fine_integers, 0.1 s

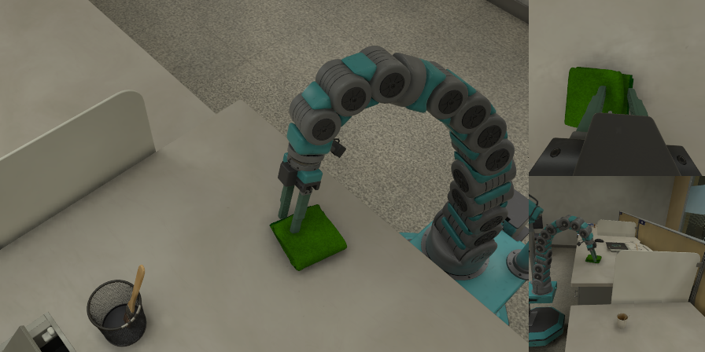R 504 -203 881, 35 15 -93, -21 -95 -23, 37. Camera 944 204 1851, -40 -43 -81, -75 66 1
50352,-20279,88073,-28790,3651,-4916,3658

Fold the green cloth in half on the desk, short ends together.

50297,-20131,88093,-28229,3699,-4964,2258
